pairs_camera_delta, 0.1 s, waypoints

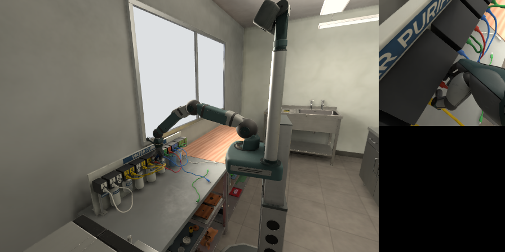R -257 284 1340, -35 90 -25, 49 41 77, 16, tips 17 25 106, 17 69 108, 6 43 74. Base. Camera 768, -4 -97 -25

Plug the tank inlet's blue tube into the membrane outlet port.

position x=+2 y=-4 z=+1 rotation rx=-0.4 ry=+0.5 rz=-0.5 grip=-1 thumb thumb_x=+0 thumb_y=+1 thumb_z=+0 index index_x=+0 index_y=+0 index_z=+0 middle middle_x=+0 middle_y=+0 middle_z=+0 | base forward=+0 left=+0 turn_left=+0.0
